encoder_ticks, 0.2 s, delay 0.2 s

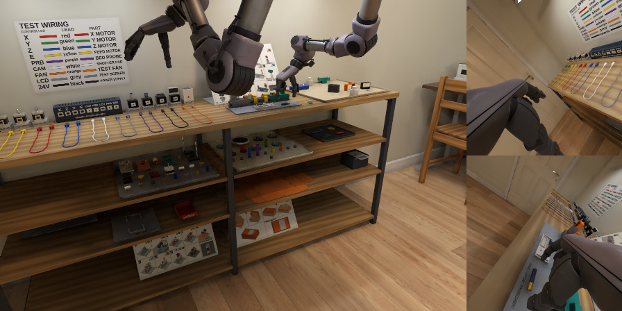R joints 15 25 76 58 -78 -71, 488 -361 902, 0 0 -100, 47 88 0, 47, tips 15 3 124, 24 85 126, 5 44 74, -11 40 66, -27 38 59. L joints 10 16 130 155 106 -143, 472 334 1141, 12 23 -97, -62 -74 -25, 96, tips 15 12 123, 26 -105 124, 5 -106 125, -16 -106 122, -40 -102 103. Torso joints 701. Base. Camera -418 825 1236, 68 -62 -39, -69 -72 -5
2215,2328,2915,2712,1155,1244,47,15,3,124,24,85,126,5,44,74,-11,40,66,-27,38,59,2164,2235,3530,3812,3255,415,96,15,12,123,26,-105,124,5,-106,125,-16,-106,122,-40,-102,103,701,0,0,2048

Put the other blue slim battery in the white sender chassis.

2222,2317,2866,2712,1183,1215,36,15,12,124,24,80,126,5,44,74,-11,40,66,-27,37,59,2164,2235,3530,3812,3256,415,96,15,12,123,26,-105,124,5,-106,125,-16,-106,122,-40,-102,103,701,0,0,2048
